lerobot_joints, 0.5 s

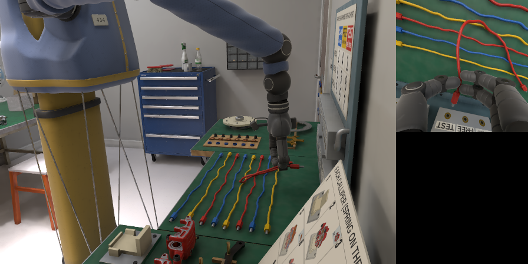R joints 91 24 -118 83 -61 1 40, 864 -123 95, 6 1 -100, -34 94 -1, 0, tips 0 -15 159, 15 6 160, -15 6 160. Torso joints 845. Base. Camera 1049 -1067 499, -42 86 -29, 90 43 -5
{"j1.pos": 91.3, "j2.pos": 23.6, "j3.pos": -117.5, "j4.pos": 83.0, "j5.pos": -60.7, "j6.pos": 1.2, "j7.pos": 40.4, "grip.pos": 0, "thumb_x.pos": 0.0, "thumb_y.pos": -14.9, "thumb_z.pos": 158.6, "index_x.pos": 15.2, "index_y.pos": 5.5, "index_z.pos": 159.7, "middle_x.pos": -15.2, "middle_y.pos": 5.9, "middle_z.pos": 160.2, "t1.pos": 845.2, "forward.pos": 0.0, "left.pos": 0.0, "turn_left.pos": 0.0}

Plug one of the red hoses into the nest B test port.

{"j1.pos": 90.9, "j2.pos": 22.8, "j3.pos": -117.7, "j4.pos": 81.2, "j5.pos": -60.0, "j6.pos": 1.3, "j7.pos": 38.6, "grip.pos": 0, "thumb_x.pos": 0.0, "thumb_y.pos": -9.6, "thumb_z.pos": 155.6, "index_x.pos": 15.2, "index_y.pos": 2.4, "index_z.pos": 157.9, "middle_x.pos": -15.2, "middle_y.pos": 2.0, "middle_z.pos": 158.3, "t1.pos": 845.1, "forward.pos": 0.1, "left.pos": 0.1, "turn_left.pos": 0.0}
